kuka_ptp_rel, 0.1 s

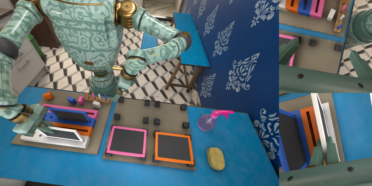R joints 80 6 -74 47 113 -90 -27, 598 -3 162, 0 38 -93, 100 1 0, 7. L joints 68 71 -64 122 126 -91 -15, 386 244 230, 1 -41 -91, -100 0 0, 110. Torso joints 366. Base. Camera 775 363 724, -62 -1 -79, -11 99 7

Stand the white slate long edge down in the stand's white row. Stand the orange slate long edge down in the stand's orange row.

R: PTP_REL {A1 -0.19, A2 -0.11, A3 0.13, A4 -0.33, A5 0.05, A6 0.12, A7 -0.33}
R: GRIP(0.0)
